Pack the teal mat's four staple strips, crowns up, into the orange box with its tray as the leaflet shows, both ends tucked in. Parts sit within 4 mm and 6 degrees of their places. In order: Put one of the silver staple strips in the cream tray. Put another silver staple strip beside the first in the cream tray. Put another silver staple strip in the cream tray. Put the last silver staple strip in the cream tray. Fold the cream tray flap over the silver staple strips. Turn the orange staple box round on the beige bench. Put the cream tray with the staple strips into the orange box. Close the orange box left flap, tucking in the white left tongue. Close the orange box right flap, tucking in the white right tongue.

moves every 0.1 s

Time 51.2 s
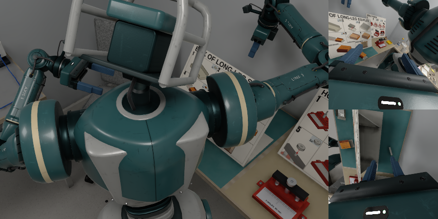C547 R583700503485599507543500590040e612654427 L458679441596521480485478404110e386707391

R516541505499497498500
R509545503500498498500
R505545503500499498500
R503546502500498499500
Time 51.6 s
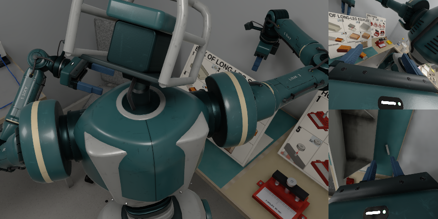C547 R588718505488599505540500592040e611657428 L458679441596521480485478404110e386707391

R502545502500498499500
R503545501e494509509
R503545502500499499500e493509508
R503544502500498498500
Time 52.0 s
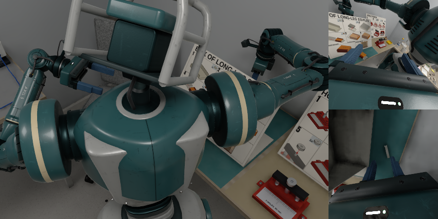C547 R589738505488599504538500593040e609662432 L458679441596521480485478404110e386707391

R503545501
R503542501500499499500
R503537501500499499500
R502527501
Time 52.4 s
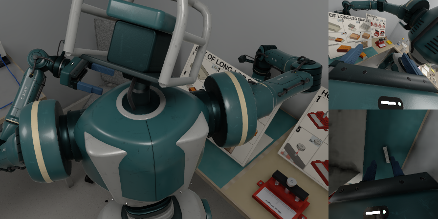C547 R590756506490599503535500594040e604669436 L458679441596521480485478404110e386707391

R501517501
R501507501500499500500
R500502500
hold
